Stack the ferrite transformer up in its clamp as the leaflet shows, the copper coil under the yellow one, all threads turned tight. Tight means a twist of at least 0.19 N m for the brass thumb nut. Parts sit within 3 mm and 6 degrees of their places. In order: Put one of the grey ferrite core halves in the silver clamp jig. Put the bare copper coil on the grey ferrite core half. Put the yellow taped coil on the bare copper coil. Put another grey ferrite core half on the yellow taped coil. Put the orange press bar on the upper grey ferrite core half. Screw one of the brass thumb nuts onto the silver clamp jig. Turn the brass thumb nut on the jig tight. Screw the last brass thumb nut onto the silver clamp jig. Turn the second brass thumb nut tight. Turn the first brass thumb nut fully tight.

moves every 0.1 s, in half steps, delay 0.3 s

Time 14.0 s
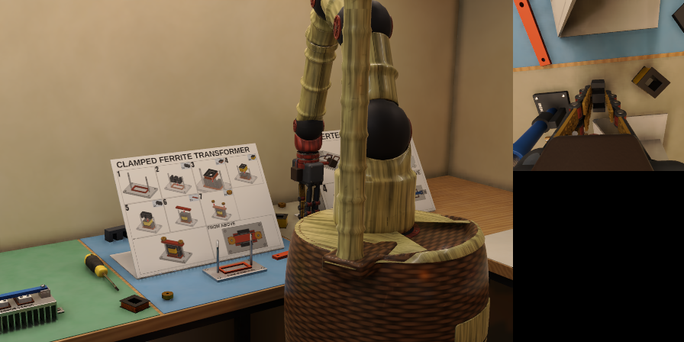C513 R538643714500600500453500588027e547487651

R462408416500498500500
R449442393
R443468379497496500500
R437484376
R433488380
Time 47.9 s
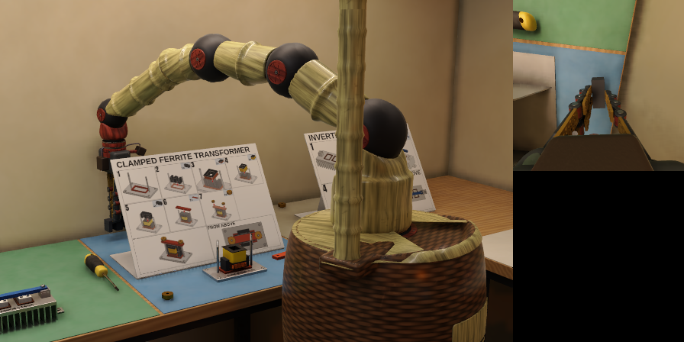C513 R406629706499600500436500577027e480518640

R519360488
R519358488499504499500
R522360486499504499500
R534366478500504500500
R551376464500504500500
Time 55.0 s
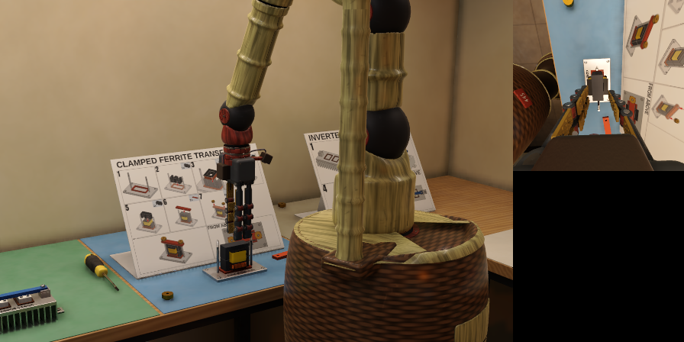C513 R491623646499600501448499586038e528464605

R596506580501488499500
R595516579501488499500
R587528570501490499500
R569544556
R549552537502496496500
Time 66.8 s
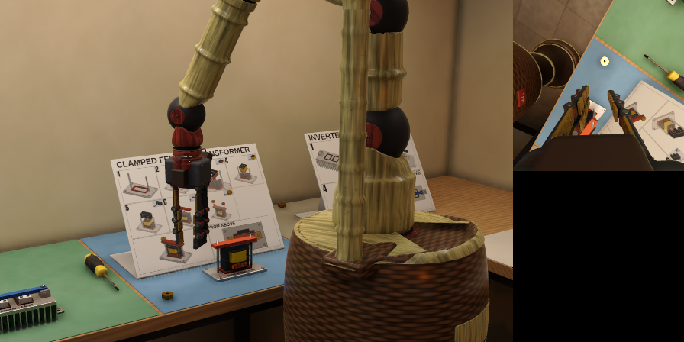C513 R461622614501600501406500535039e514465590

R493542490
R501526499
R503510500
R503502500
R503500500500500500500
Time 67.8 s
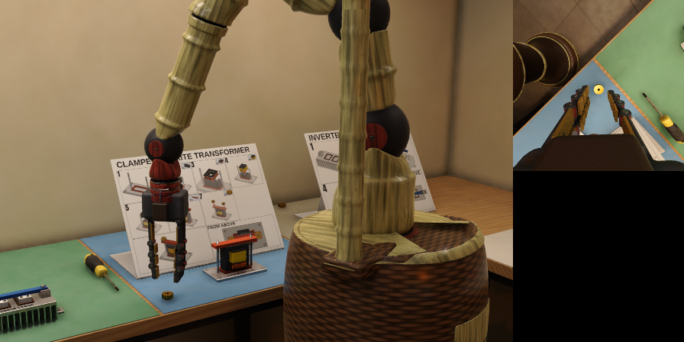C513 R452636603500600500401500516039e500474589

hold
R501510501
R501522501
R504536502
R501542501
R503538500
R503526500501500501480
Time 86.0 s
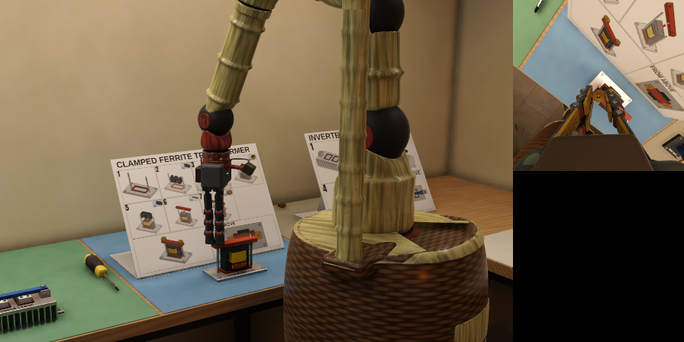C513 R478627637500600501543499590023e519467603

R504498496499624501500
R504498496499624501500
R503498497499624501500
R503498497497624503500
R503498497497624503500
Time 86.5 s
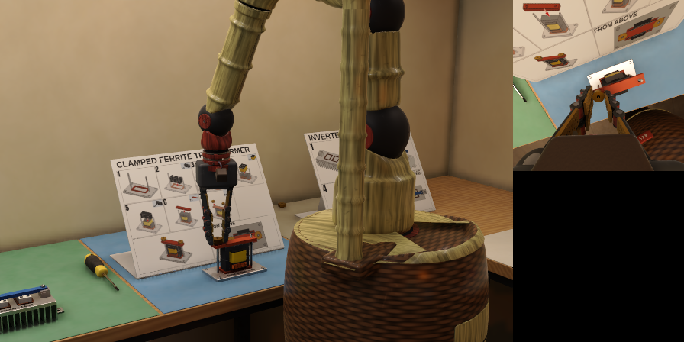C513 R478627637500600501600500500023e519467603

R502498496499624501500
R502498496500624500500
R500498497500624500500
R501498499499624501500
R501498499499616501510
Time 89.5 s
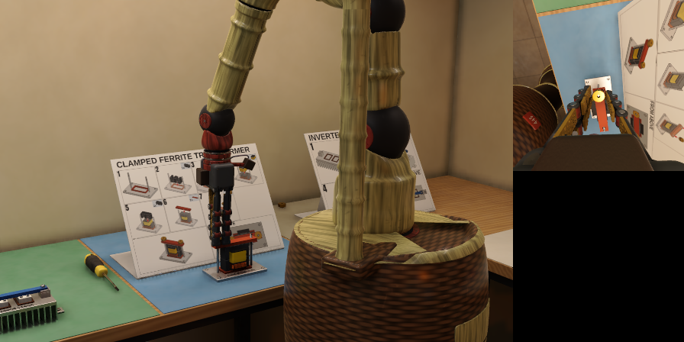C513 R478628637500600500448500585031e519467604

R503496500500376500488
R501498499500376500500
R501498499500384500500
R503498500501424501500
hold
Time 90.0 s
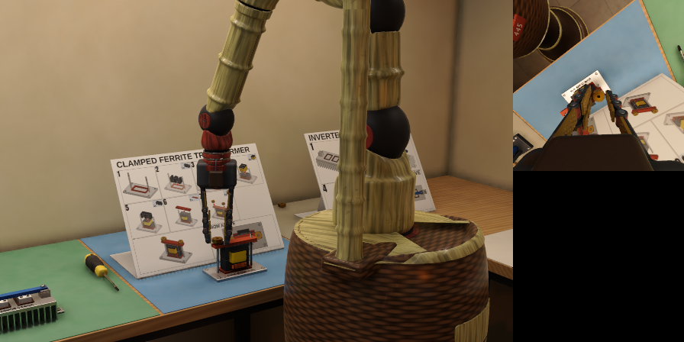C513 R478627637500600499402500478031e519467604

R503496500500496500500
hold
hold
hold
hold
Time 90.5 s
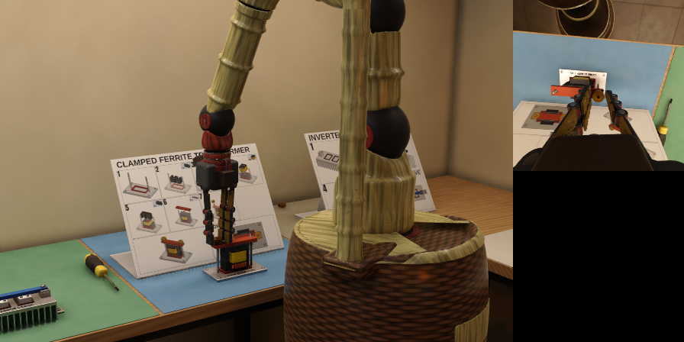C513 R478628637500600500421500438030e519467604

R503498500500550500500
R503498500499600501500
R503498500499622501500
R503498500500622500500
R503498500500622500500
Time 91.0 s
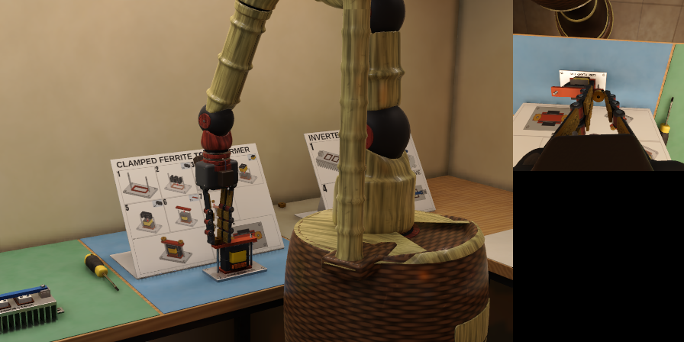C513 R478628637500600500414500449023e519467604

R503498500500624500500
R503498500499624501500
R504498499499624501500
R504498499499624501500
R504496499500624500500
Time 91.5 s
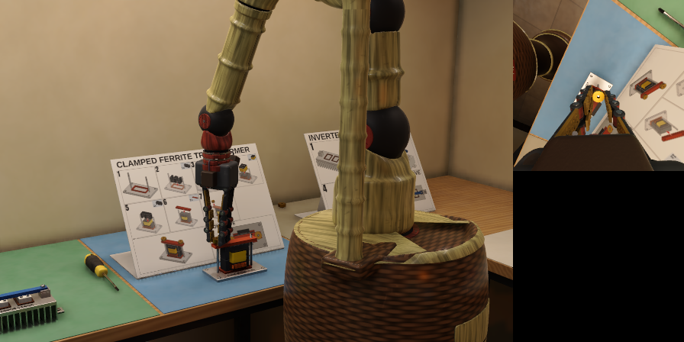C513 R478628637500600500416500554023e519467604

R504496499500624500500
R504498499499624501500
R504498499499624501500
R506498497499624501500
R503498497497624500500
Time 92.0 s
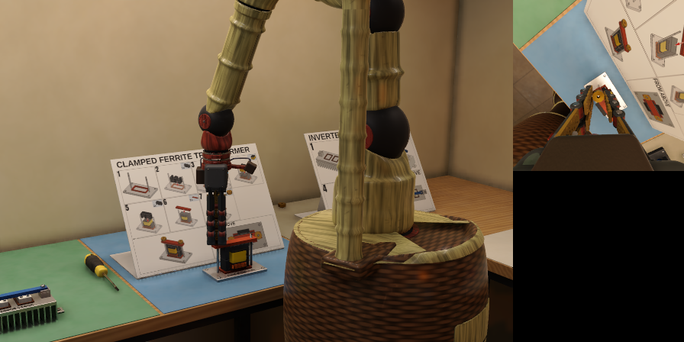C513 R478628637500600501522499597023e519467604

R503498497497624500500
R503498497499624501500
R503498497499622501500
R503498497499622501500
R503498497499624501500
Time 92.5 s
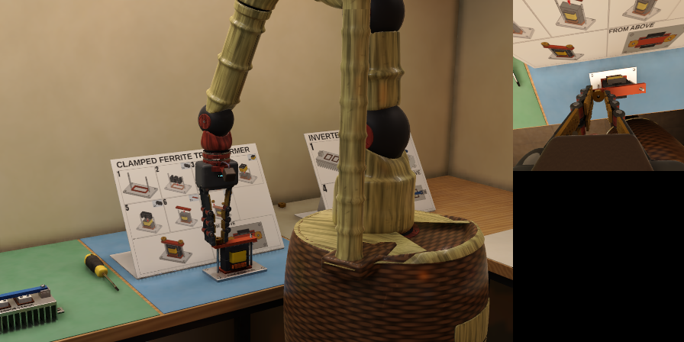C513 R478628637500600500598499522023e519467604

R503498497500624500500
R503498497499624501500
R503496497499624501500
R501496499499624501500
R501496499500624500500
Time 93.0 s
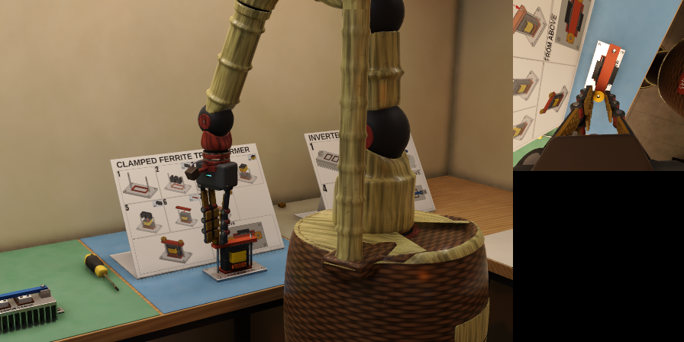C513 R478628637501600500571500430023e518467604

R501496499500616500510
R501496499500578500507
R501496499500536500500
R501496499500512500500
R503498500
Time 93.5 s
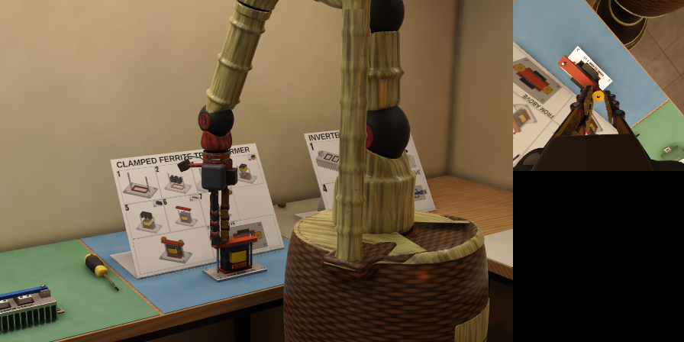C513 R478628637500600500470500405023e518467604

hold
hold
hold
hold
R503480500500500500509
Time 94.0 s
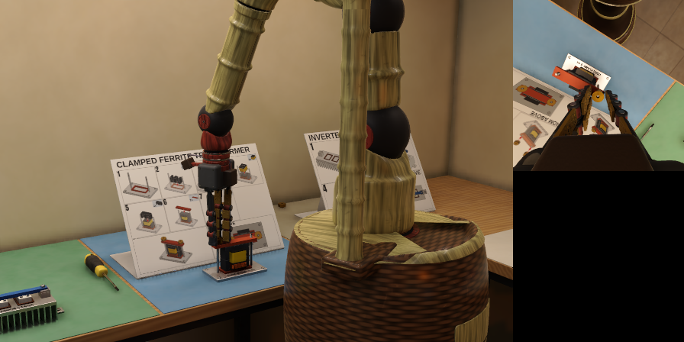C513 R478628637501600500454500411030e518467604

R503458500499500499500
R508428503497498497500
R519412510
R544414531499490496500
R574430549497478494500
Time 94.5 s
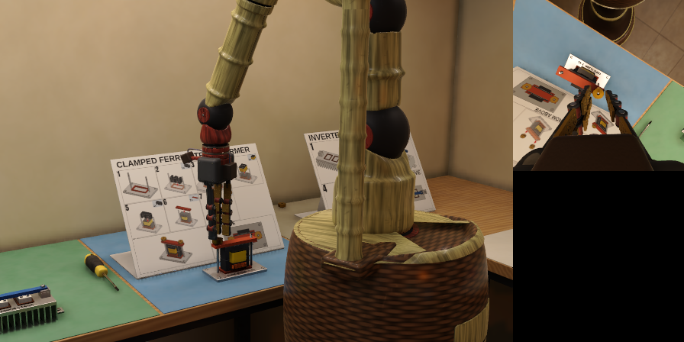C513 R478620637502600499455500411032e523463601

R600456566497460494500
R609476574499442496500
R608490572500430494500
R598492567502424493500
R591494566503422492500
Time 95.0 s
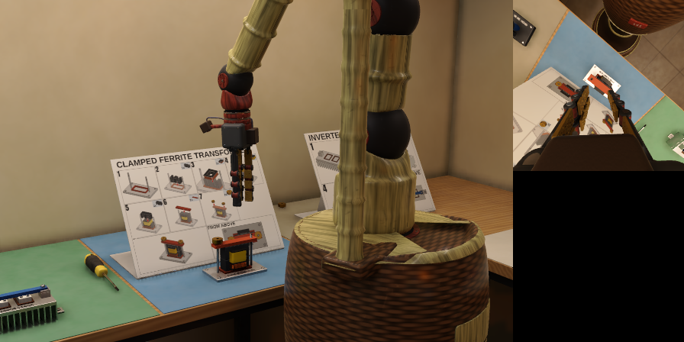C513 R497605650504600498480499402039e537456598

R587494570505422493500
R581494575503422494500
R572494583503422494500
R559496592505422493500
R546496599506422495500
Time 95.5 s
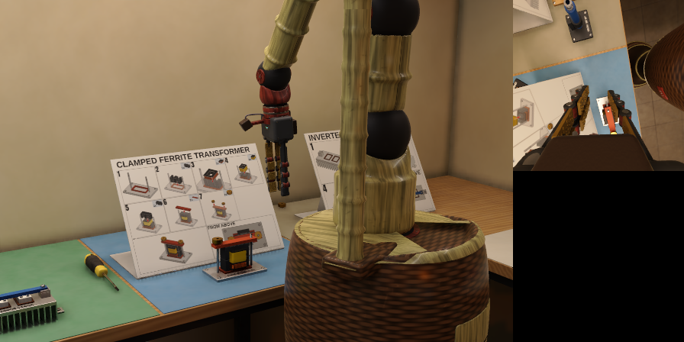C513 R519604666507600503540500408039e543455601

R529494603506420495500
R514494606507420496500
R496496606506422497500
R483496607506422497500
R472496606507422499500
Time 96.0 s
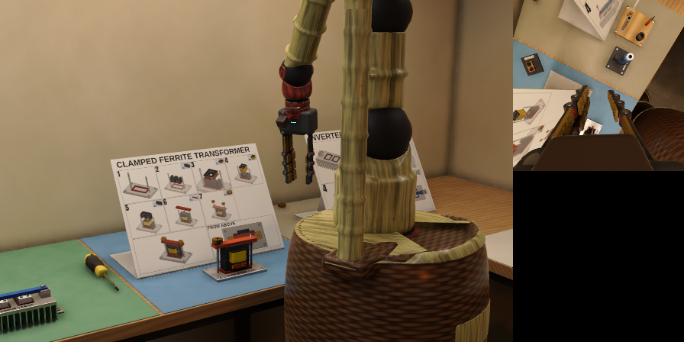C513 R531603693504599511593500463039e547459615

R465496607507424499500
R463496614506430500500
R464498624503438500500
R470500632503454500500
R480502634503472500500
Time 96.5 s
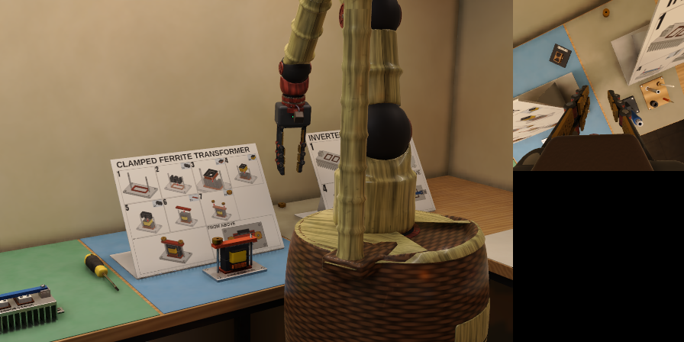C513 R524603722496599514596500529039e544467632

R494502634504488502500
R504504633503496503500
R514512630
R520524624
R520552606
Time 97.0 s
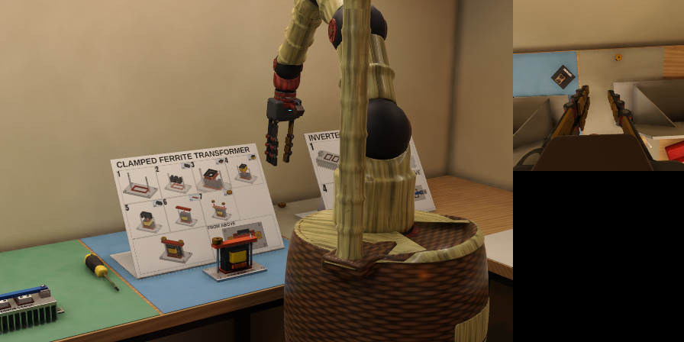C513 R520605758492599513586500552039e542487656

R515582583
R509600549
R504600523504502499500
R503582506
R501560499
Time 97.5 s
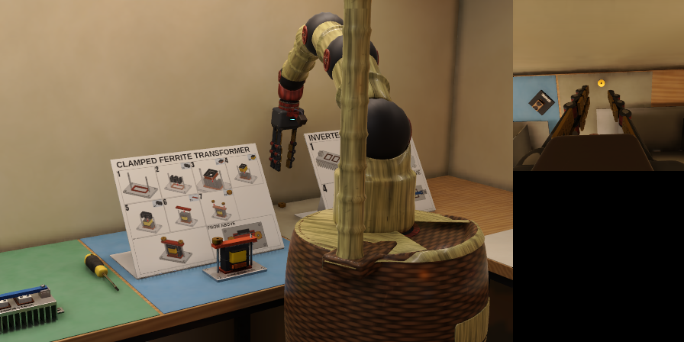C513 R524619782491599512585501552039e543511673

R503532497
R502514496
hold
hold
R500496497
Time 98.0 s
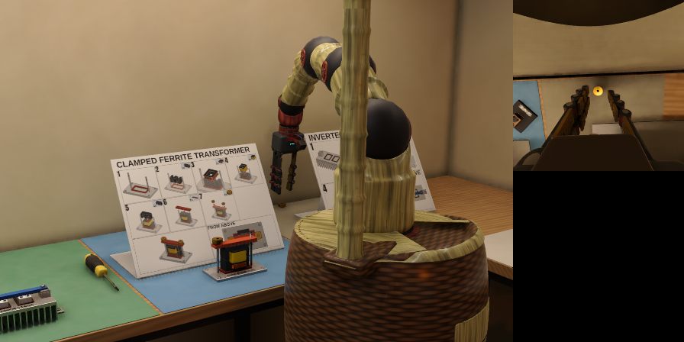C513 R525636784492599514586500551039e543525678

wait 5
R500494494
R499494493
hold
hold
hold
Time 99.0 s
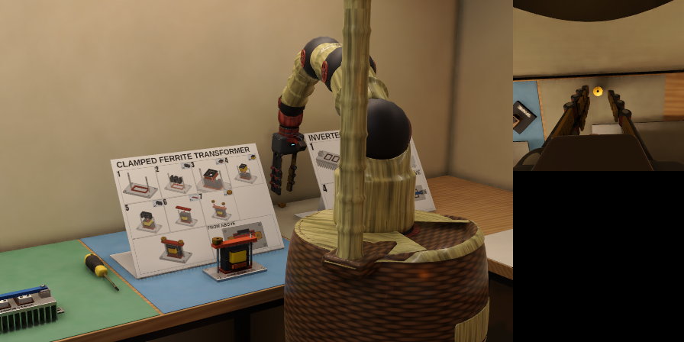C513 R525636784492599514586500551039e543525678

R500506494
R500520494
R499536493
R500542494
R500536494
R500524497501500501480
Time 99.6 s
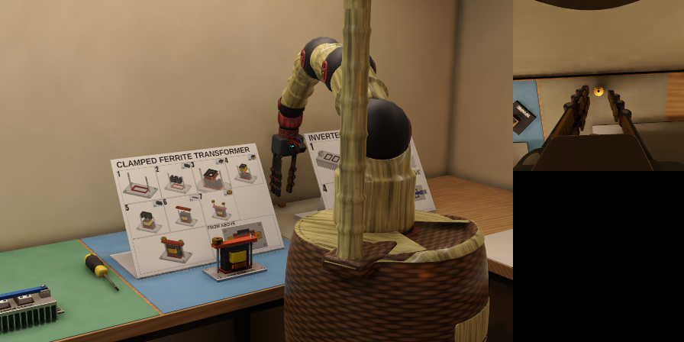C513 R524640783492599514586500551039e543528678

R500512497
R502504496500500500500
hold
hold
hold
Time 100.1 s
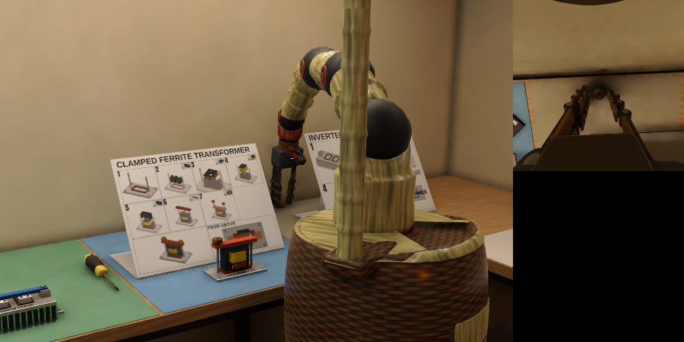C513 R524648783491599514586500551036e543532679

hold
R500480494
R500458494500500500495
R500418494
R500390492
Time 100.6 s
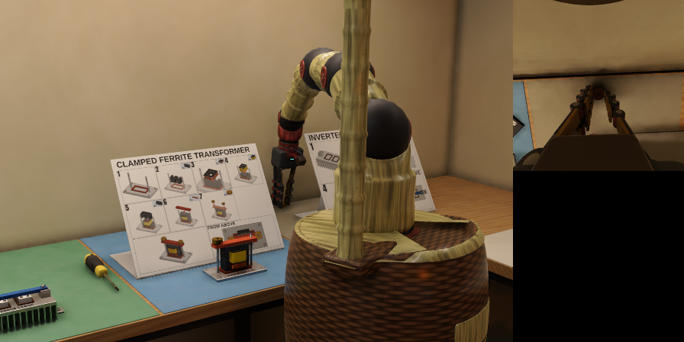C513 R524648783492599514586500551023e543532679

R498370486
R496370471
R490386444
R487408414
R483440386499496499500
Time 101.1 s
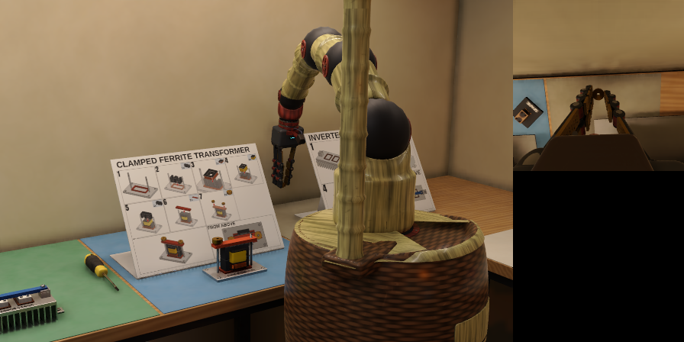C513 R524627782492599514586500551023e543517675

R481464369499490499500
R486484362497472500500
R497488365497454500500
R509490376497438500500
R516490386497428500500
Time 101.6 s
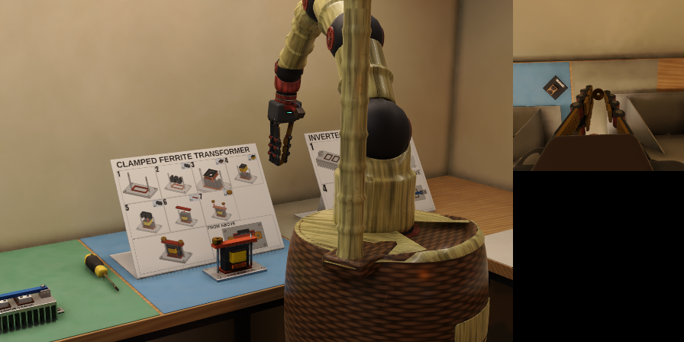C513 R520607759492599515584499554023e542488657

R521492398497424500500
R522494405497424500500
R525496408499424499500
R529494409499424499500
R529494409499424499500
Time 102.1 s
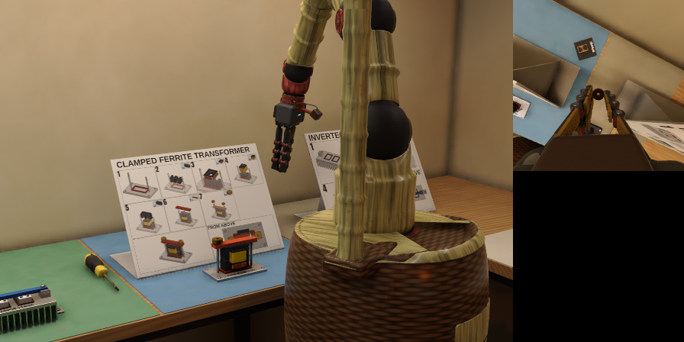C513 R522605729485599508544499590023e546473640

R527494411499424499500
R523496409499422499500
R519494408499422499500
R509494406499424499500
R498496405499424499500
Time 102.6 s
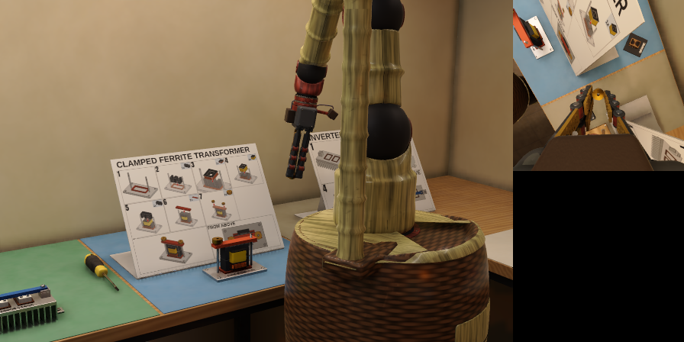C513 R529604703485599496471499596023e551465626

R488498409497424500500
R476498411497424500500
R463500417499424501500
R449500422500426500500
R432500424500426500500
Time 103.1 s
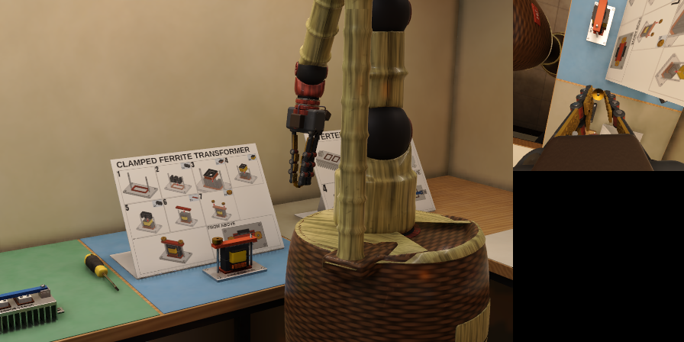C513 R529604679491599487417500555023e549460615

R418504423499428501500
R408516424499440501500
R409532429499456501500
R429554445499474501500
R455568465498490504500
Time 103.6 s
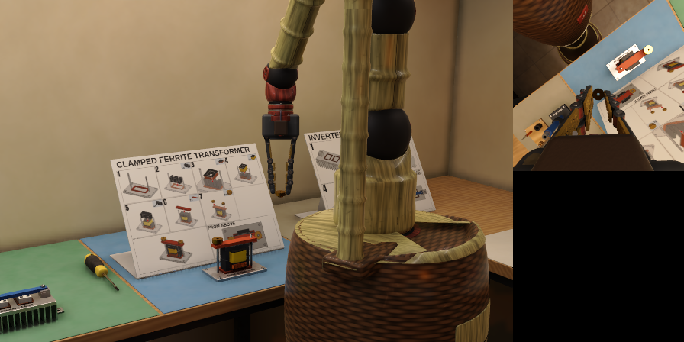C513 R514605662501599484400501497023e542458607

R482566484
R497552497500502503500
R503530500
R501512501
hold
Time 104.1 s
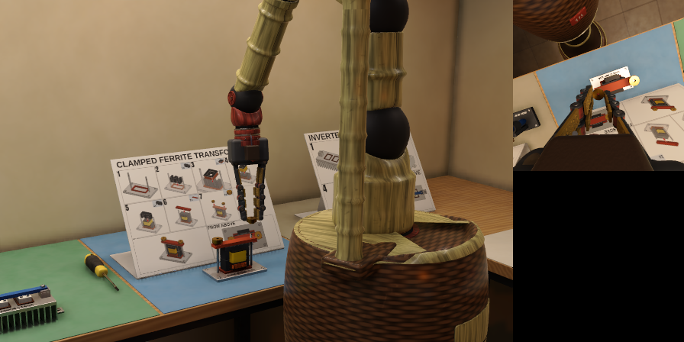C513 R498620649504599484403500475023e529466612

R501500499
hold
hold
hold
hold
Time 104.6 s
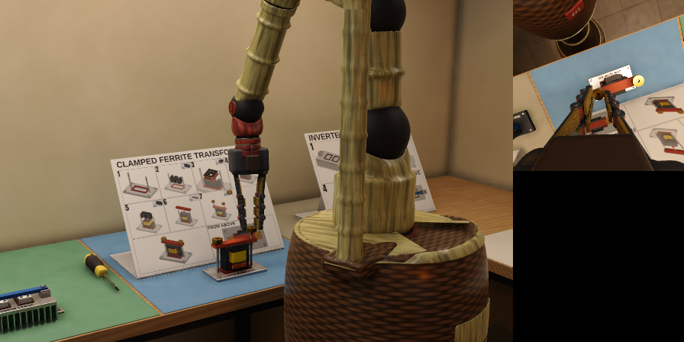C513 R498624649504599484403500475023e528467613

R503496500
R504498502
hold
hold
hold
R500498500
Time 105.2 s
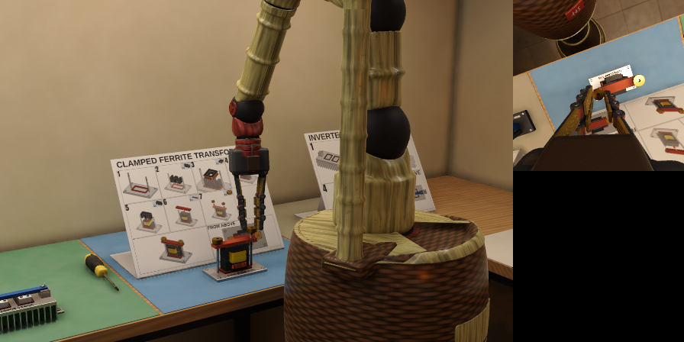C513 R498624650504599484403500475023e529467614

R499500499
R499504499
R501506499
R501506499
R501506499
R501504499
